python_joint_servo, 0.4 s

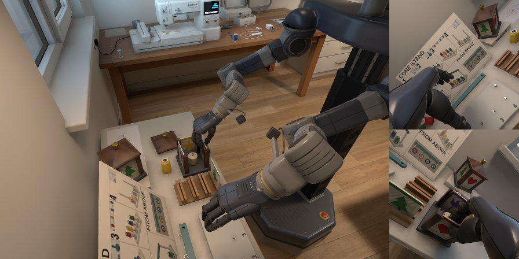R joints 31 56 -77 98 20 -85 60, 552 -103 100, 8 -1 -100, 99 -11 8, 0, tips 14 39 124, 24 54 125, 6 54 125, -10 43 56, -22 42 51. L joints -11 72 43 66 -17 -98 -48, 652 241 231, 0 0 -100, -92 40 0, 96, tips 15 12 123, 21 -106 124, 4 -106 125, -12 -107 122, -28 -104 102. Torso joints 521. Camera 834 446 728, -31 -68 -67, -90 43 -2
right.servo_j([0.550, 0.981, -1.345, 1.708, 0.350, -1.485, 1.056])
right.gripper.move(0.000)
right.move_thumb(0.014, 0.039, 0.124)
right.move_index(0.024, 0.054, 0.125)
right.move_middle(0.006, 0.054, 0.125)
right.move_ring(-0.010, 0.043, 0.056)
right.move_little(-0.022, 0.042, 0.051)
left.servo_j([-0.189, 1.257, 0.745, 1.147, -0.301, -1.706, -0.836])
left.gripper.move(0.096)
left.move_thumb(0.015, 0.012, 0.123)
left.move_index(0.021, -0.106, 0.124)
left.move_middle(0.004, -0.106, 0.125)
left.move_ring(-0.012, -0.107, 0.122)
left.move_little(-0.028, -0.104, 0.102)
torso.move(0.521)

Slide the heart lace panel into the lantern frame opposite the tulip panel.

right.gripper.move(0.013)
right.move_thumb(0.015, 0.032, 0.124)
right.move_index(0.024, 0.063, 0.126)
right.move_middle(0.006, 0.062, 0.125)
right.move_ring(-0.010, 0.042, 0.059)
right.move_little(-0.022, 0.041, 0.055)
left.servo_j([-0.190, 1.257, 0.745, 1.148, -0.301, -1.707, -0.836])
